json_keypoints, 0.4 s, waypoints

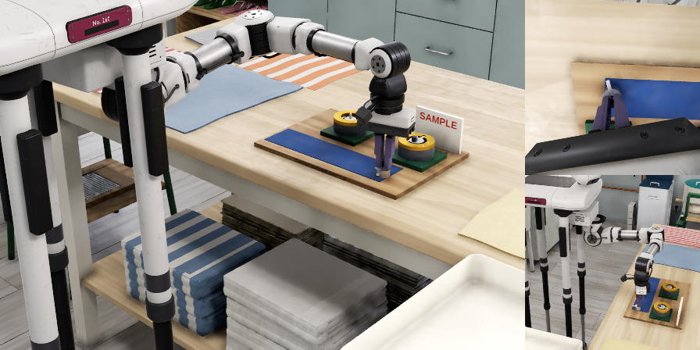R 568 -391 44, 0 0 -100, -18 98 0, 8. Base. Camera -890 -1227 834, 70 56 -44, 62 -79 -1
{"arm": {"points": [568.2, -391.2, 163.8, 570.9, -404.2, 43.8, 565.8, -377.0, 43.9]}, "base": [0.0, 0.0, 0.000]}

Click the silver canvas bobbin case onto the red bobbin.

{"arm": {"points": [568.2, -391.2, 173.8, 570.6, -400.6, 53.8, 566.0, -380.7, 53.9]}, "base": [0.4, -0.1, 0.000]}
